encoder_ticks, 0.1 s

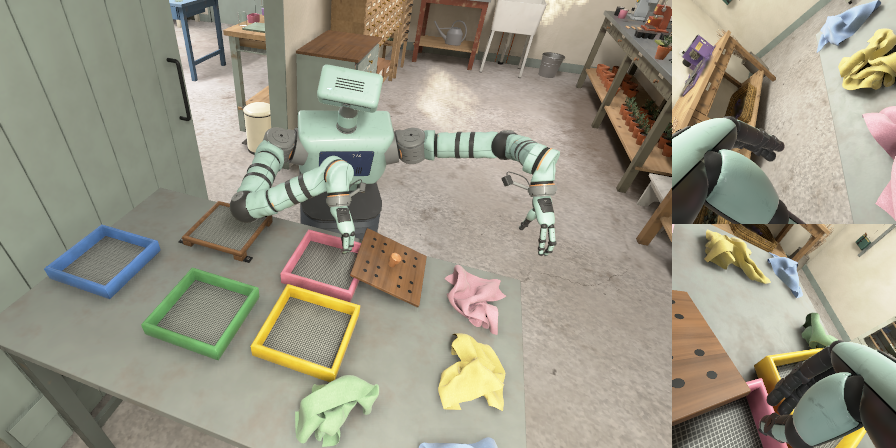R joints 91 39 -41 111 102 -136 116, 558 -42 136, 1 0 -100, 99 12 1, 10, tips 12 28 105, 18 51 106, 4 51 105. L joints 94 92 -53 85 112 -88 49, 623 439 203, 0 -1 -100, -100 -9 0, 81, tips 13 10 103, 18 -89 104, 3 -90 105. Torso joints 109. Base. Camera 1339 -172 858, -77 10 -63, 9 99 4
3089,2496,1581,3307,3212,501,3367,10,12,28,105,18,51,106,4,51,105,3113,3100,1445,3009,3327,1047,2602,81,13,10,103,18,-89,104,3,-90,105,109,0,0,2048

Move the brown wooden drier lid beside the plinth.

3096,2491,1574,3300,3215,499,3368,10,13,28,105,18,51,106,4,51,105,3114,3100,1445,3010,3327,1046,2603,81,13,10,103,18,-89,104,3,-90,105,109,0,0,2048
